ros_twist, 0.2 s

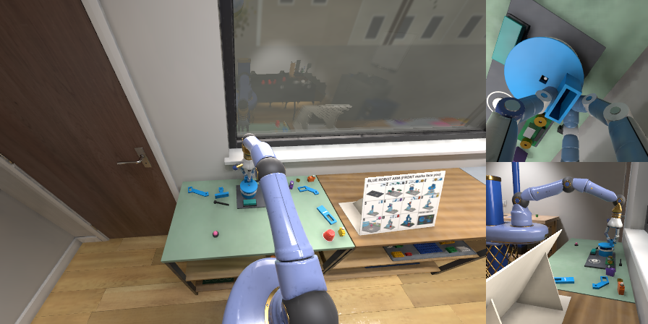R 680 60 915, -5 0 -100, 100 -1 -5, 13, tips 0 -20 150, 6 9 146, -6 9 146. Base. Camera 24 144 1622, 74 -6 -66, -8 -100 0

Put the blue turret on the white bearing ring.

twist: {linear: {x: 0.001, y: 0.001, z: -0.023}, angular: {x: 0.00, y: 0.02, z: 0.05}}
gripper: {position: 0.000}
thumb: {thumb_x: 0.000, thumb_y: 0.000, thumb_z: 0.000}
index: {index_x: 0.000, index_y: 0.000, index_z: 0.000}
middle: {middle_x: 0.000, middle_y: 0.000, middle_z: 0.000}
cmd_vel: {linear: {x: 0.000, y: 0.000}, angular: {z: 0.00}}
